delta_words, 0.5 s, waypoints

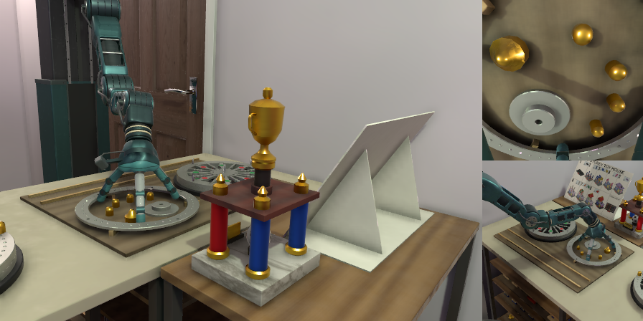R -224 333 854, 0 100 0, -27 0 96, 148, tips 0 -106 140, 89 51 143, -89 51 144. Base. Camera 353, 1 24 97, 100 -5 0

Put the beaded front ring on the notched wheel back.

R up 18 tipaway 0t500488491i517510484m484509485 B500500500
